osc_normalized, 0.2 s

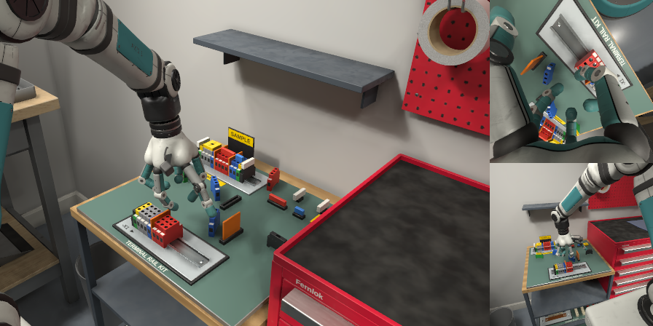R 542 148 112, 2 -16 -99, 19 97 -16, 93, tips 0 -110 134, 21 -7 146, 16 22 108, -16 22 108, -21 -7 146. Base. Camera 4 -411 650, 70 51 -50, 61 -80 3

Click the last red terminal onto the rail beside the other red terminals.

[0.309, -0.043, 0.054, 0.077, -0.137, -0.311, -0.24, 0.000, -0.028, -0.019, 0.000, 0.000, 0.000, 0.000, 0.000, 0.000, 0.000, 0.000, 0.000, 0.000, 0.000, 0.000, 0.000, 0.000, 0.000]
